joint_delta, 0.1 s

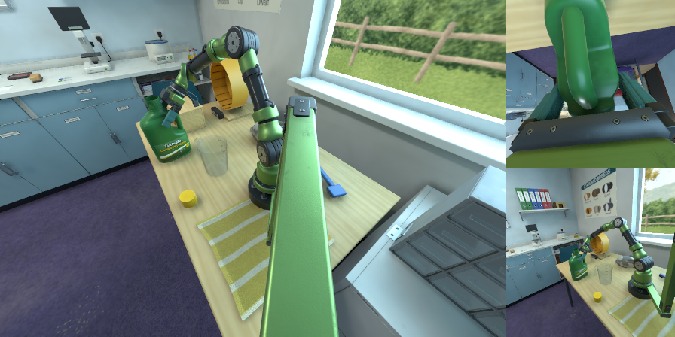R joints 54 33 25 87 18 71 -120, 485 -160 193, 48 54 -70, -75 66 0, 94. Camera -6 420 549, 12 -70 -71, -99 -17 0

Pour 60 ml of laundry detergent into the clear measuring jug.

R495506500502504488502500
